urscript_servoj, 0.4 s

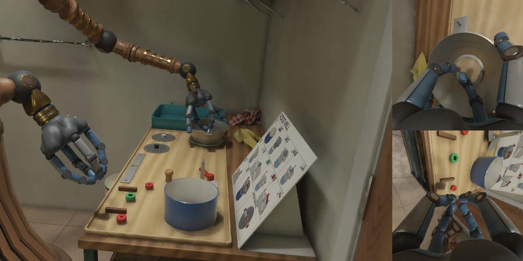R joints 79 51 -129 133 5 -73 102, 545 -165 936, 62 10 -78, 68 -56 47, 16, tips 0 -17 178, 18 0 179, 0 18 179, -17 1 179. L joints 80 58 -95 77 -97 51 -134, 721 547 885, 47 -31 -83, -56 -83 0, 195, tips 0 115 177, 15 0 179, 0 -119 174, -15 0 179. Torso joints 485. Base. Camera 958 -901 1337, -19 93 -31, 97 22 6
servoj([1.3801, 0.8935, -2.2431, 2.3149, 0.0801, -1.2759, 1.7836]) # right
rq_move(235) # right
set_thumb([0.000, -0.017, 0.178]) # right
set_index([0.018, 0.000, 0.179]) # right
set_middle([0.000, 0.018, 0.179]) # right
set_ring([-0.017, 0.001, 0.179]) # right
servoj([1.4009, 1.0158, -1.6649, 1.3394, -1.6978, 0.8896, -2.3316]) # left
rq_move(0) # left
set_thumb([0.000, 0.115, 0.177]) # left
set_index([0.015, 0.000, 0.179]) # left
set_middle([0.000, -0.119, 0.174]) # left
set_ring([-0.015, 0.000, 0.179]) # left
set_torso([0.485])
set_base([0.000, 0.000, 0.0000])

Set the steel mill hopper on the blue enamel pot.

set_ring([-0.018, 0.000, 0.180]) # right
servoj([1.4006, 1.0158, -1.6646, 1.3385, -1.6973, 0.8897, -2.3322]) # left
rq_move(18) # left
set_thumb([0.000, 0.093, 0.178]) # left
set_middle([0.000, -0.091, 0.182]) # left
set_base([0.000, 0.000, -0.0001])
